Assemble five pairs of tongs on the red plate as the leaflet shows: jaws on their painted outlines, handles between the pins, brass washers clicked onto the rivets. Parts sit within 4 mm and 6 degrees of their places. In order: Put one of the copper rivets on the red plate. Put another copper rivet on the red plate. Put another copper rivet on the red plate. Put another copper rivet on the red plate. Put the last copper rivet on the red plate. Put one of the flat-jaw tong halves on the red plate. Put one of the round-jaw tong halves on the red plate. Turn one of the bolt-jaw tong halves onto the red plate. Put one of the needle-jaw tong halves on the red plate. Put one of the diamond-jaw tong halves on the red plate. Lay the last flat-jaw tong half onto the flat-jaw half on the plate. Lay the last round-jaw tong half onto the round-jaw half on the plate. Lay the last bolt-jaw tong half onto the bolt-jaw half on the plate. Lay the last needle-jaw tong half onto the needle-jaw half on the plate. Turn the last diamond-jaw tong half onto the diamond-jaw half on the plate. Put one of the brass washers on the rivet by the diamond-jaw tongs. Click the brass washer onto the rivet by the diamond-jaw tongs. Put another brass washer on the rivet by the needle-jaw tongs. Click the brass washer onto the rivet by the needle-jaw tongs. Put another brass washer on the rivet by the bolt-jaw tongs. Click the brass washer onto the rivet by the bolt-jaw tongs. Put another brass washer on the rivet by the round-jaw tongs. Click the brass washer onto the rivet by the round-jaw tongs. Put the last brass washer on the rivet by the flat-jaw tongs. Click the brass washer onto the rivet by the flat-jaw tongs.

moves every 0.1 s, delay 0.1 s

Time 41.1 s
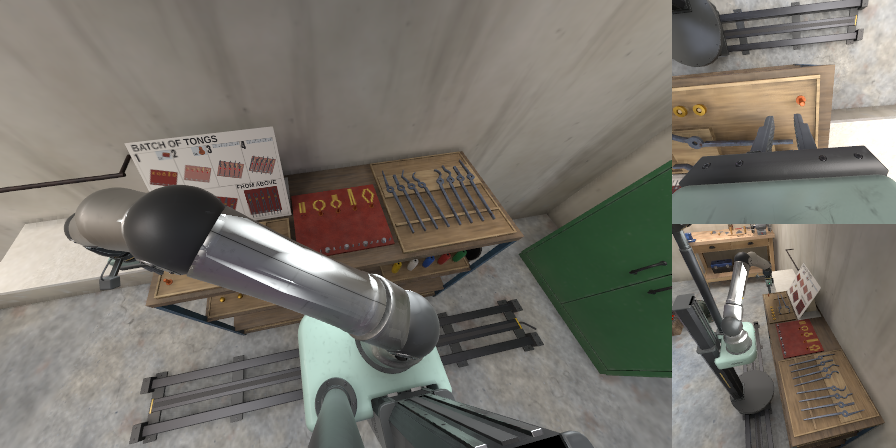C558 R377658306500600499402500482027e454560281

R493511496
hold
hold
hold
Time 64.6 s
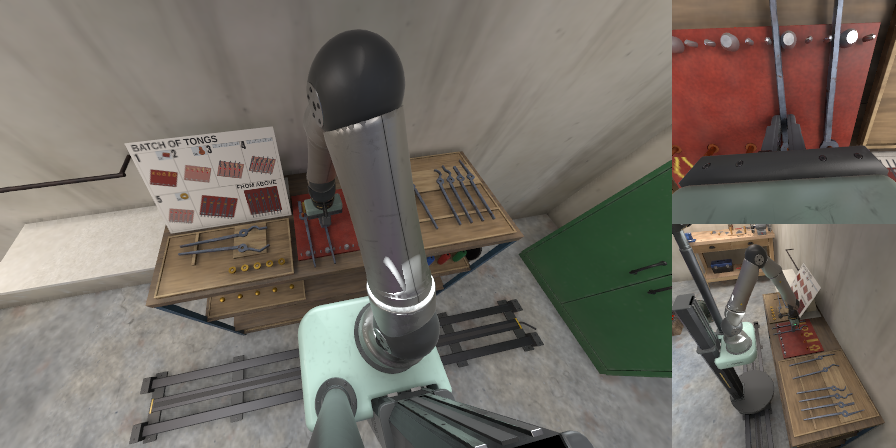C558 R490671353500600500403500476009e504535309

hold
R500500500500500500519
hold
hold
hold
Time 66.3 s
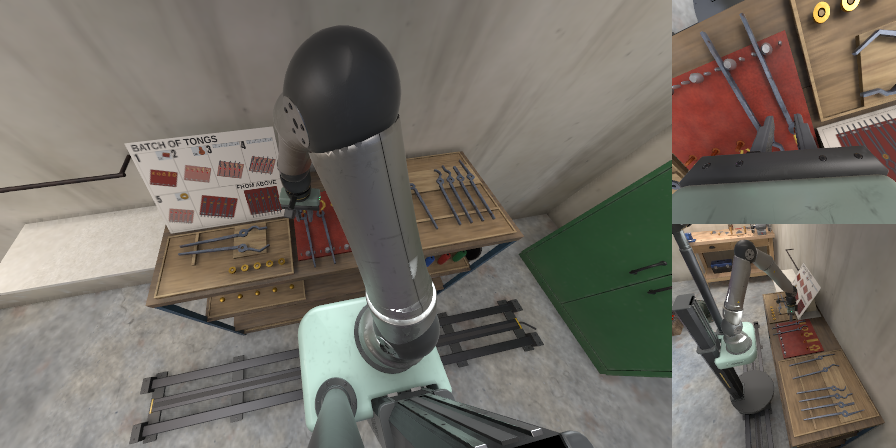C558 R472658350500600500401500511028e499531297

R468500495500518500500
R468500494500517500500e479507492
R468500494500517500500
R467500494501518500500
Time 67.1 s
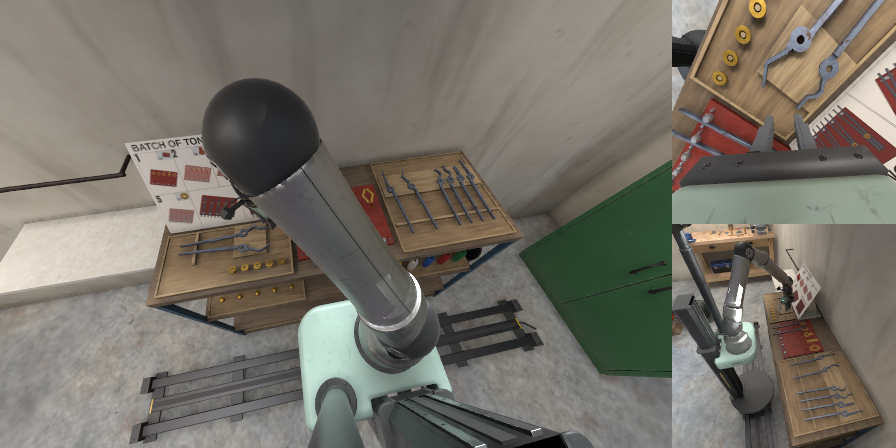C558 R441658345501600500424501564028e480539291

R468500494500518500500
R468500495500517500500
R470500495500517500500
R474500496500518500500
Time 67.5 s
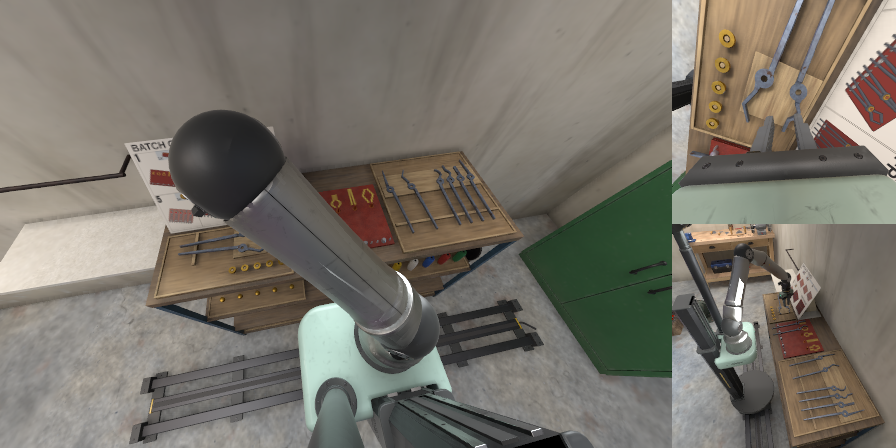C558 R429658343500600500441500581028e473543289

R478501496500518500500
R483501497501518500500
R482502497501515501500
R476503496500510501500
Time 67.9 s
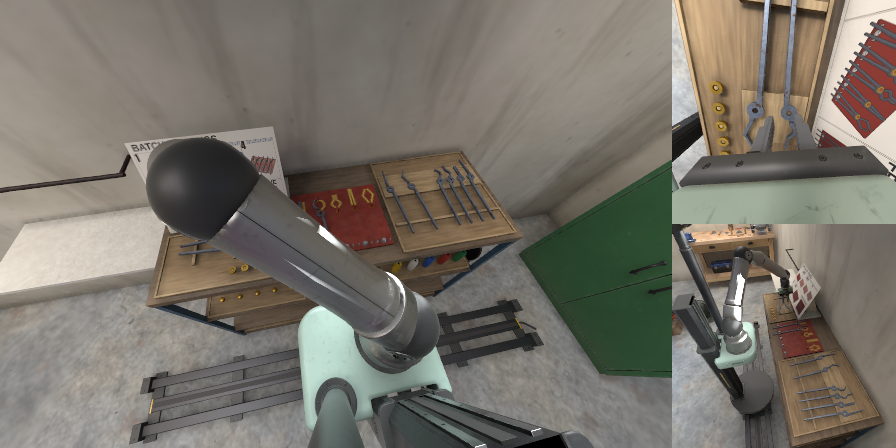C558 R419658341501600500466500594028e467547286

R476505496500506500500
R482508497
R491507498
hold
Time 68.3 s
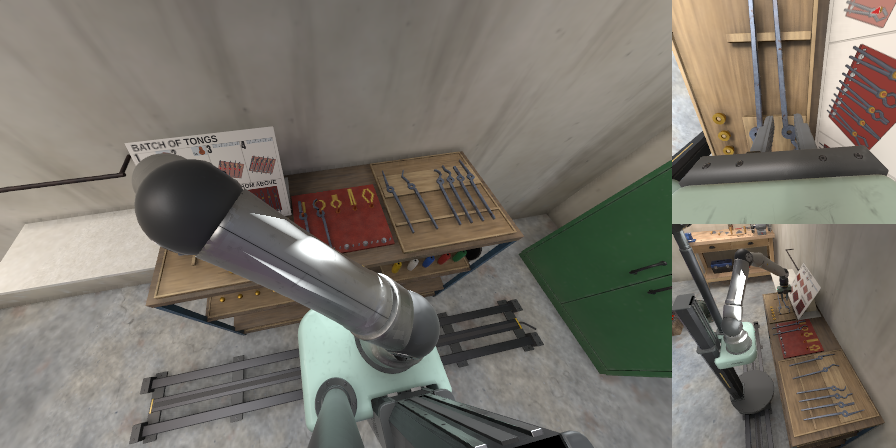C558 R409660340500600500476500597028e461552285

R499501499
R500500500
hold
R500503500
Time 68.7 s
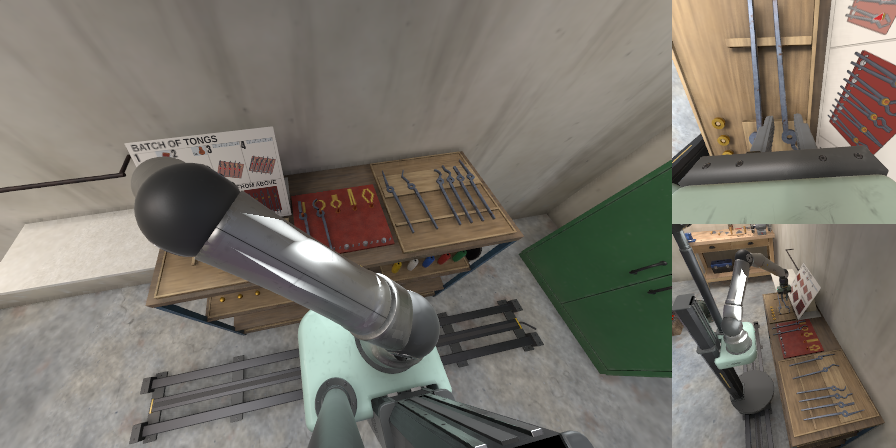C558 R408661340500600500476500597028e461553285

R499510500500501500500
R498515500
R499516501
R500513500
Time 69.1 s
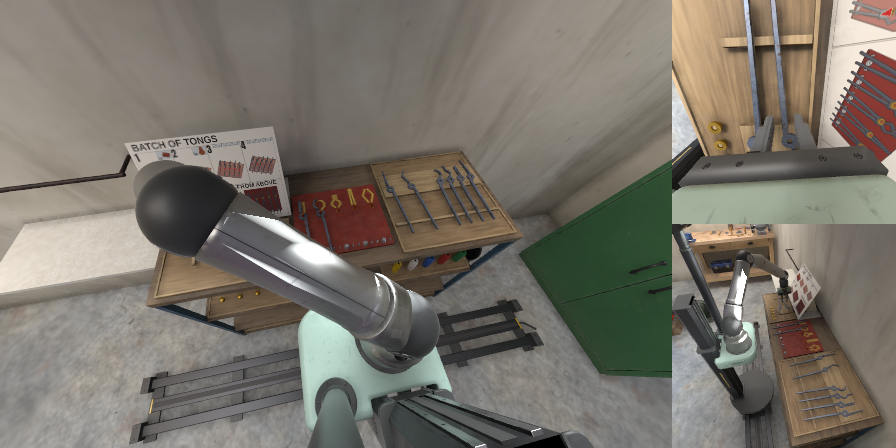C558 R408665340500600500477500597028e459555285

R500508500
hold
R500501500
R500501500500500500472
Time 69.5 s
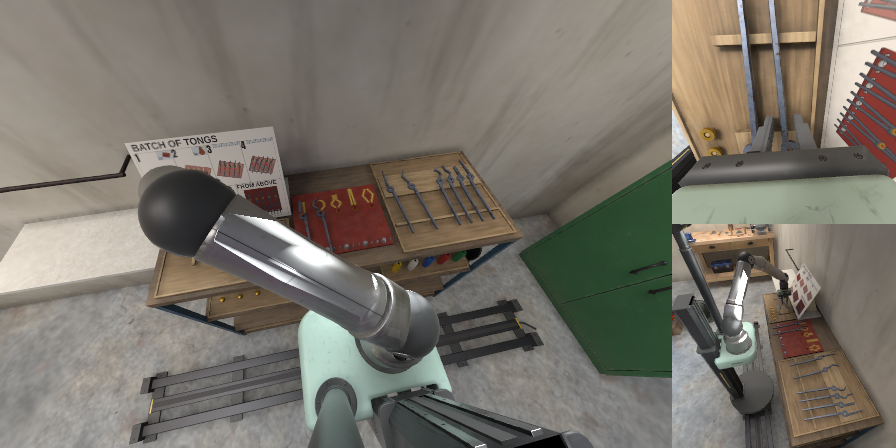C558 R408669340500600500477500597028e458557286

hold
R500500500
hold
hold
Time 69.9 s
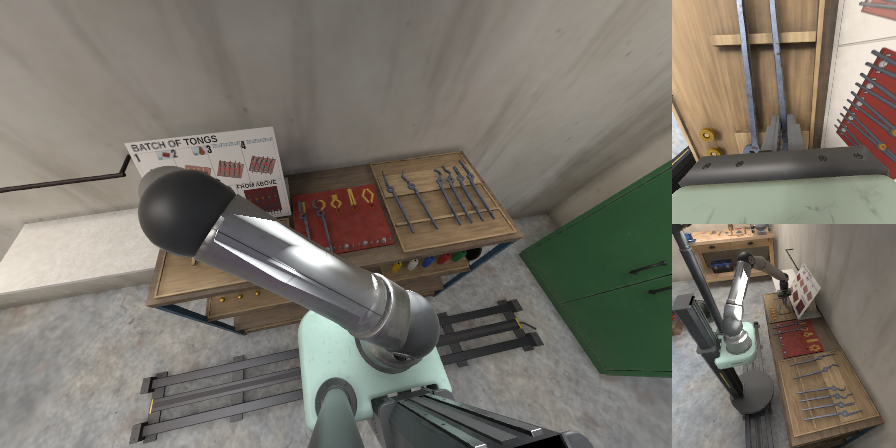C558 R408669340500600500477500597009e458557286

hold
R500493500
R503485500
R512477499500499500500
R521473499500498500500
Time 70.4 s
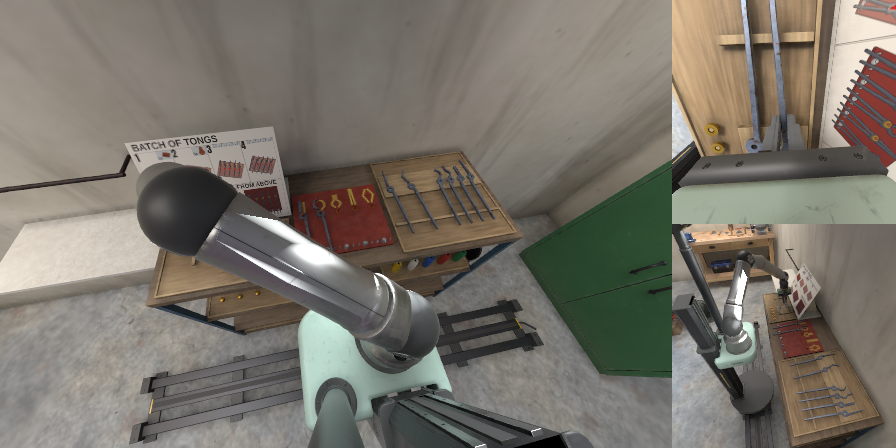C558 R409665340500600500477500597009e459555286

R524480500500492500500
R523491500500485500500
R526497499499482500500
R532497499499482500500
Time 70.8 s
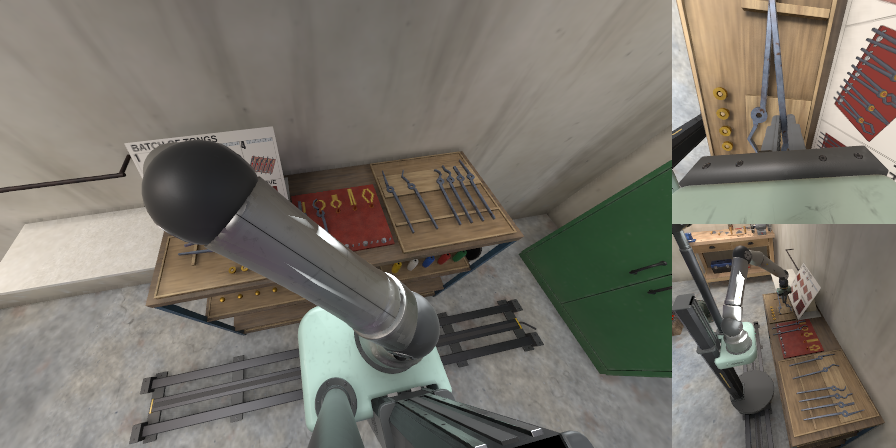C558 R420658339500600500461500592009e467546285

R537498499500483500500
R539499499500483499500
R539499500500482500500
R539500501500483500500
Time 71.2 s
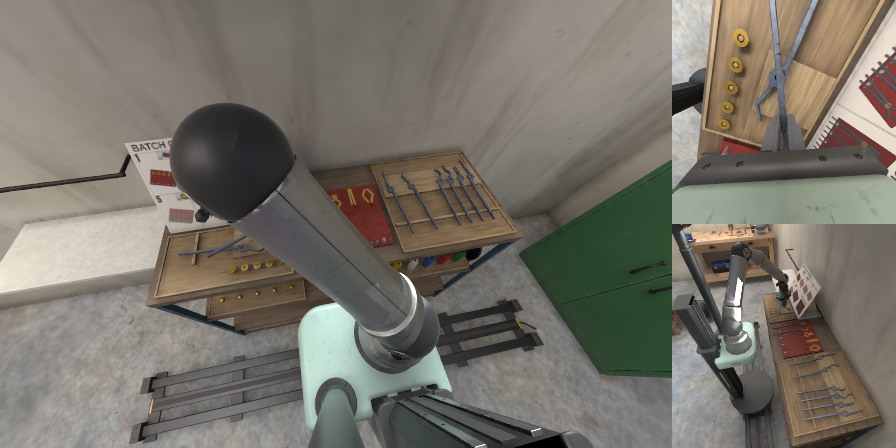C558 R436658339500600500437500578009e477539287

R540499502500483500500
R539499503500482499500
R539499505500483499500
R538500506499483500500
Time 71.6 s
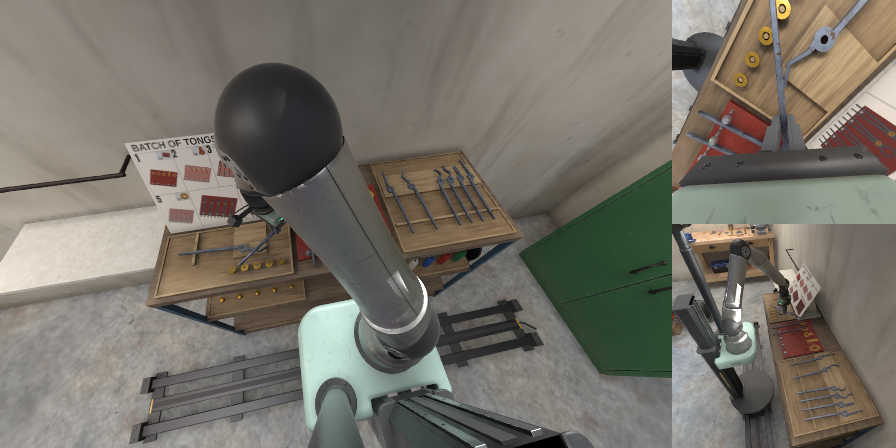C558 R456658340500600500417500555009e490532290

R538500508499483500500
R538499509500483500500
R537499510500482500500
R537499511500482500500
